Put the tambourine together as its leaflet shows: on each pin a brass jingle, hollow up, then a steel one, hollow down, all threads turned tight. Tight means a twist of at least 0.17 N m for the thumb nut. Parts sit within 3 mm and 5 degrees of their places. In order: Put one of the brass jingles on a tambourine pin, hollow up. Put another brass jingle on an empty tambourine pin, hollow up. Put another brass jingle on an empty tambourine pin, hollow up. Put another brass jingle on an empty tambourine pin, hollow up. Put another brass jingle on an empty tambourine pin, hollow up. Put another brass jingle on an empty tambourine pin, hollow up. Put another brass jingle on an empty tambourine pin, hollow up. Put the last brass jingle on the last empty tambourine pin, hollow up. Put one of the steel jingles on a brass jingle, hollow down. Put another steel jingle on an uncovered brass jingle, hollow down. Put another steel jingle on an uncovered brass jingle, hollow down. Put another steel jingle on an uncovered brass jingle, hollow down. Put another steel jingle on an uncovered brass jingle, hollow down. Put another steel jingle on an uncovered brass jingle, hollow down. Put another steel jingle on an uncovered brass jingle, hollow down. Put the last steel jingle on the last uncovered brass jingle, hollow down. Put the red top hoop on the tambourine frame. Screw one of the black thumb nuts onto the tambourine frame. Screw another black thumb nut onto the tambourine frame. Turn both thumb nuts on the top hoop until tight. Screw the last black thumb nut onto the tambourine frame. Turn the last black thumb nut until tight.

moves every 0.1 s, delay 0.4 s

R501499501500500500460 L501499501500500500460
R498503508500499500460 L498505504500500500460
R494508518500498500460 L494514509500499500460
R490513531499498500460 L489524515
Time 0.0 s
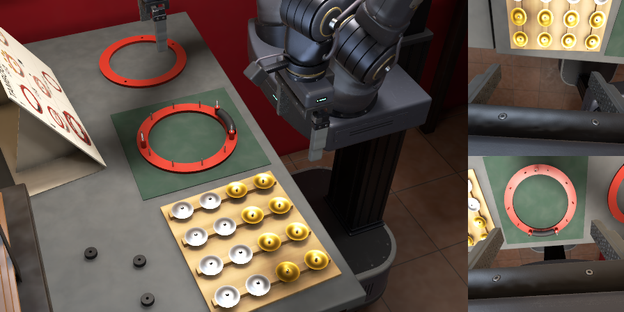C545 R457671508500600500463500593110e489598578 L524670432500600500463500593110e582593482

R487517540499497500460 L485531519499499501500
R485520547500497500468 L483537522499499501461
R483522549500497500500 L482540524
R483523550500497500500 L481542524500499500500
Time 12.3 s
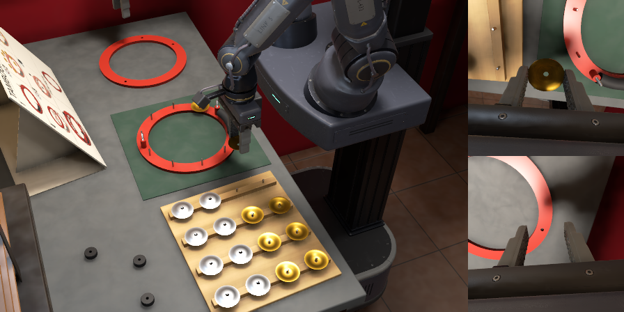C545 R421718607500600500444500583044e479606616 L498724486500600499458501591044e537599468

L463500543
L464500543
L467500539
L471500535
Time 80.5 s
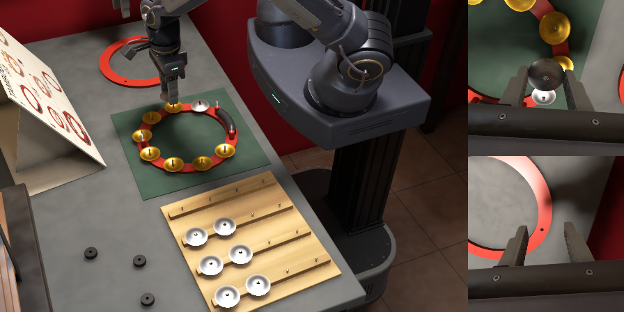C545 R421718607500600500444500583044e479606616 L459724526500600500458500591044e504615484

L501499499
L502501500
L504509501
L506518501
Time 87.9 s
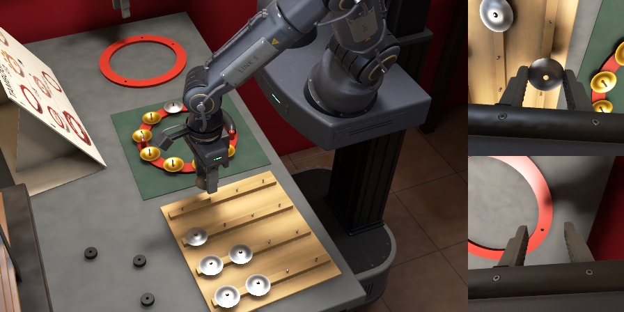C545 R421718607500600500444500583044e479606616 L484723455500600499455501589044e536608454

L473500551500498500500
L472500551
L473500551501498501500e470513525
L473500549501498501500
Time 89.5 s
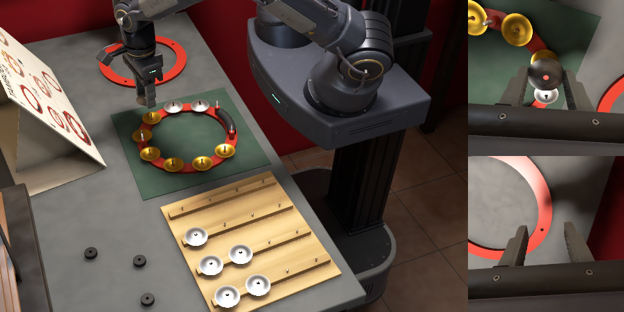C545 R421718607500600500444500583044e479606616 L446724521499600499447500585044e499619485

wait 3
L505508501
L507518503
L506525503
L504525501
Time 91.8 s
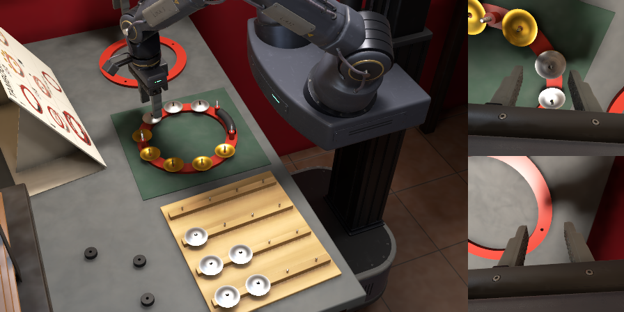C545 R421718607500600500444500583044e479606616 L449728519500600500448500585057e498621485

L519500449500502500500e521497469
L519499448
L518499449500502500500
L518500449
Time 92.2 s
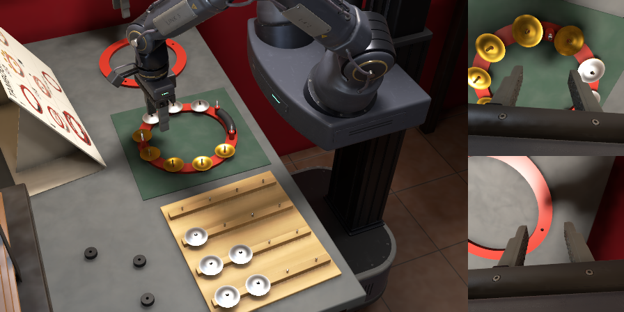C545 R421718607500600500444500583044e479606616 L456724500499600500450500587057e508615474

L518500449500502500500
L519500449
L519499449500502499500
L518499449499502499500
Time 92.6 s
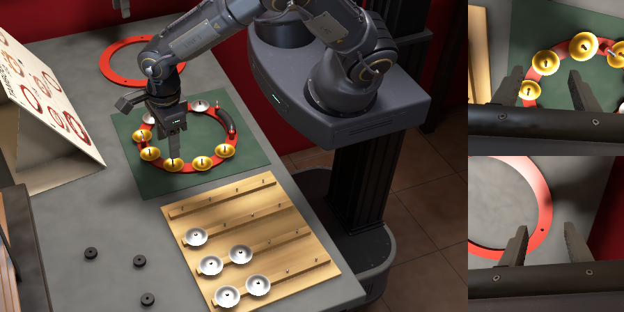C545 R421718607500600500444500583044e479606616 L462724481499600500452500588057e518613462

L518500449499502500500
L518501451
L516504455500502500500
L513507463500502500500e510510484
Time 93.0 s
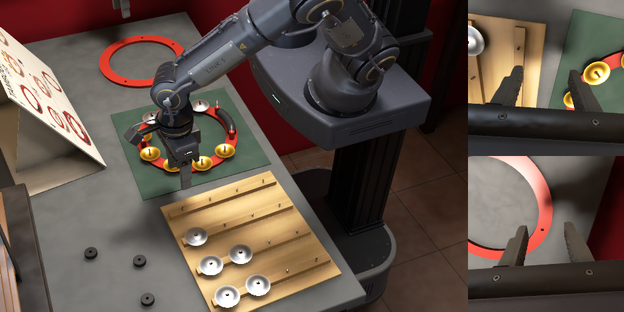C545 R421718607500600500444500583044e479606616 L471724457500600500455500589057e528613453

L510512473
L507514483
L503510493
hold
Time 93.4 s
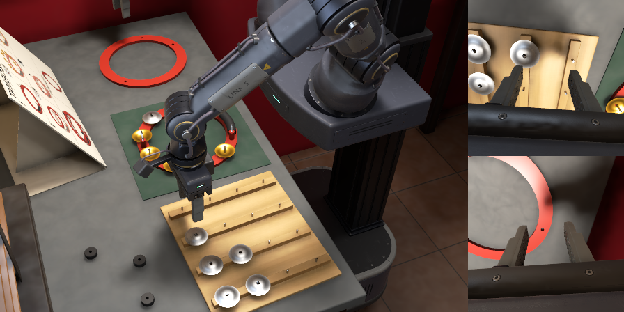C545 R421718607500600500444500583044e479606616 L477726438500600500457500590057e535614447

hold
hold
hold
hold
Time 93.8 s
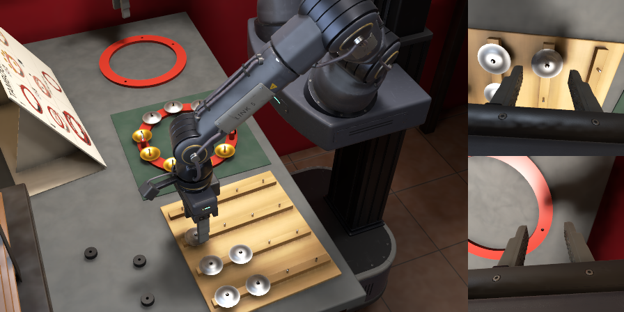C545 R421718607500600500444500583044e479606616 L480730431500600500457500591057e536618443

L501499501
L500499502
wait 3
L501509500
L501517499500501500500
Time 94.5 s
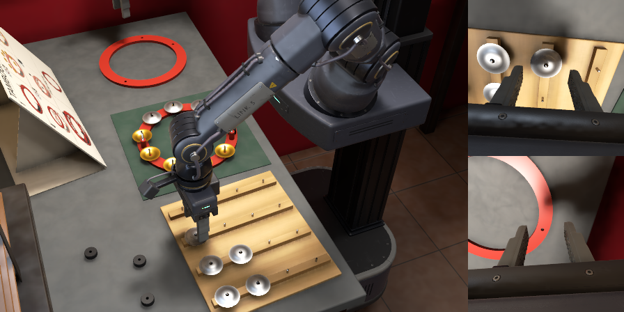C545 R421718607500600500444500583044e479606616 L479730432500600500457500590057e536618443

L500520499
L500515500
L501509501
hold
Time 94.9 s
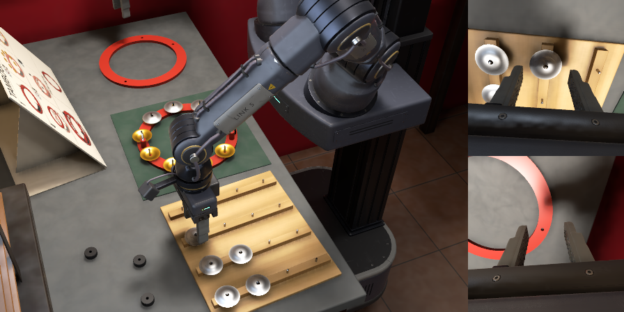C545 R421718607500600500444500583044e479606616 L480733432500600500457500591057e535618443

L501500500
L501500500500500501483
hold
hold
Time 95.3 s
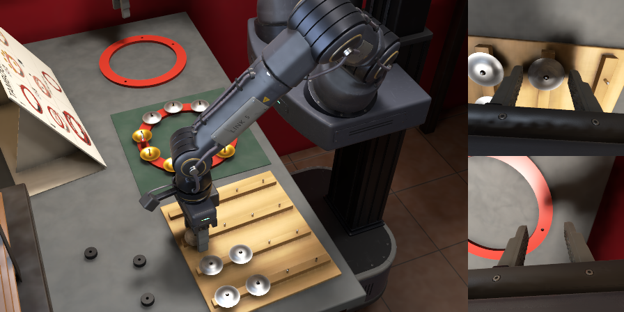C545 R421718607500600500444500583044e479606616 L479738431500600500458500591057e532622441

hold
hold
hold
L500497501
L500486501
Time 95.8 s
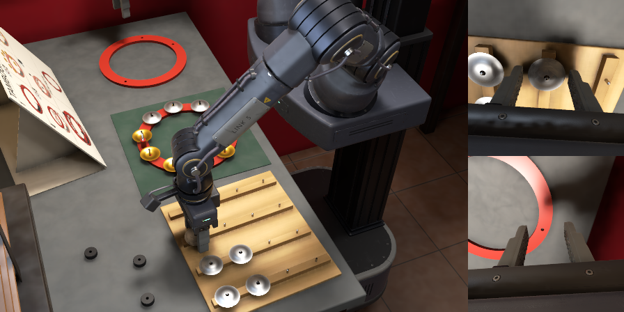C545 R421718607500600500444500583044e479606616 L479738431499600500458500591053e532622441

L500474502500499500500
L496466511500494500500
L490466524500490500500
L482477538500488500500
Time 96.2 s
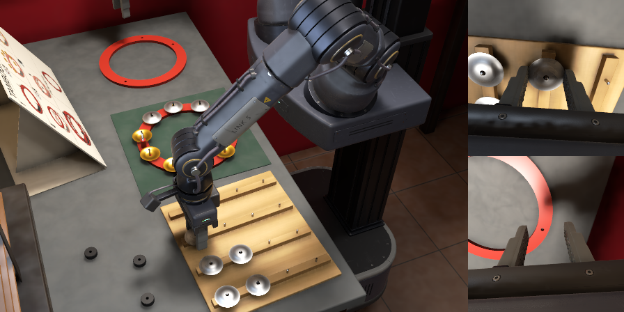C545 R421718607500600500444500583044e479606616 L479738431499600500458500591043e532622441

L478489547500487499500
L476498551500487499500e475500517
L476500551500487500500
L475501553501487501500
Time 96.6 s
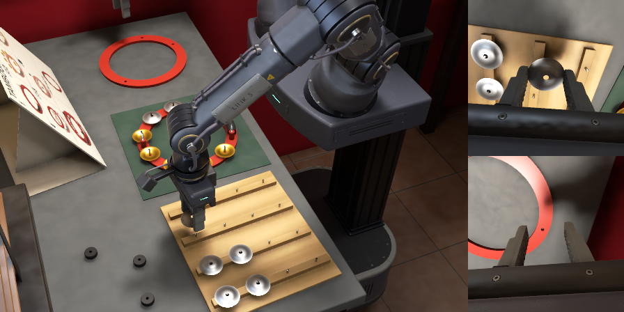C545 R421718607500600500444500583044e479606616 L477726436499600500452500587044e535615446

L475500553500487501500
L476500552500487500500
L476500551500487500500
L476500550501488501500
